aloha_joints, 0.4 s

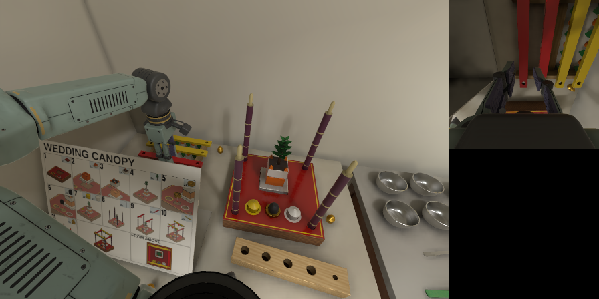R joints -59 118 96 106 64 77 76, 706 43 886, 0 1 -100, 88 -47 0, 36. Torso joints 613. Base. Head -14 44. Camera 235 -20 1346, 69 -18 -70, -25 -97 0
[-1.026, 2.059, 1.684, 1.842, 1.126, 1.352, 1.328, 0.30, 0.613, 0.000, 0.000, 0.000, -0.249, 0.772]

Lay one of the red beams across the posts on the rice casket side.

[-1.039, 1.906, 1.676, 1.811, 1.259, 1.403, 1.329, 0.30, 0.613, 0.000, 0.000, 0.000, -0.249, 0.772]
